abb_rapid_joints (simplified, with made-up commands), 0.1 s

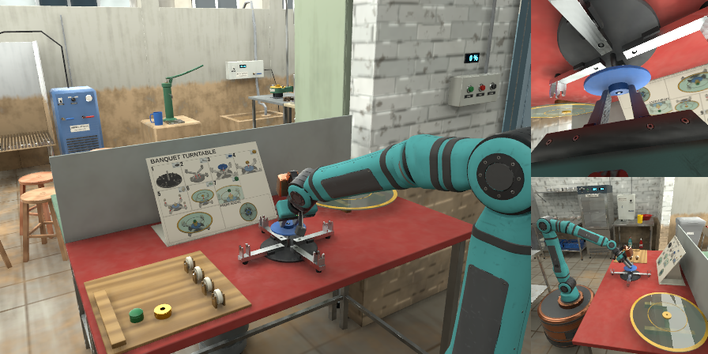R joints -14 -9 122 -26 26 35, 679 112 97, 70 -2 -72, 3 100 0, 32. Camera -443 540 626, 91 -29 -30, -31 -95 -3
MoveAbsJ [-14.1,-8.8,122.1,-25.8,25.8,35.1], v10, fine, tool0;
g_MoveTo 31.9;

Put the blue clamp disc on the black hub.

MoveAbsJ [-14.1,-8.0,123.8,-28.2,23.6,37.8], v100, fine, tool0;
g_MoveTo 18.4;
